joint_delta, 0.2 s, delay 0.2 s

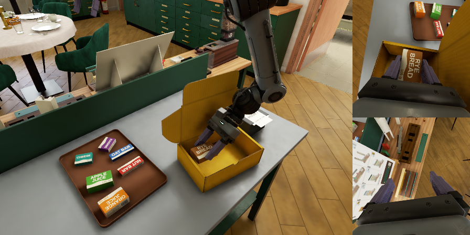R joints 55 22 -55 80 -72 -23 -127, 572 -22 369, 20 46 -86, 95 -30 6, 94. L joints -37 52 -76 70 72 -23 -83, -37 537 92, 57 42 -71, 60 -80 0, 52. Torso joints 773. Base. Camera -7 1041 628, 10 -77 -63, -99 -13 0

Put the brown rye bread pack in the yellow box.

R500500500500501500500500 L539406518335436544560499 B500500500
